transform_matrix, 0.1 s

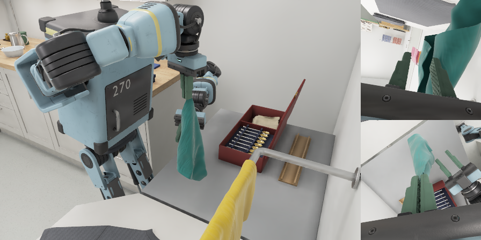R 385 -92 414, 1 0 -100, -95 31 -1, 2. L 334 -33 204, 23 -92 -31, 97 25 -1, 31. Base. Camera 748 -717 750, -46 73 -50, 86 52 -2
right matrix: -0.311 -0.950 0.006 0.385 -0.950 0.311 0.000 -0.092 -0.002 -0.005 -1.000 0.414; gripper: 0.002
left matrix: -0.089 0.968 0.233 0.334 0.293 0.249 -0.923 -0.033 -0.952 -0.014 -0.306 0.204; gripper: 0.031
base: 0.000 0.000 0.000

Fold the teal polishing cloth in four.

right matrix: -0.310 -0.951 0.005 0.385 -0.951 0.310 0.000 -0.092 -0.002 -0.005 -1.000 0.414; gripper: 0.000
left matrix: -0.089 0.967 0.238 0.336 0.296 0.253 -0.921 -0.041 -0.951 -0.011 -0.309 0.201
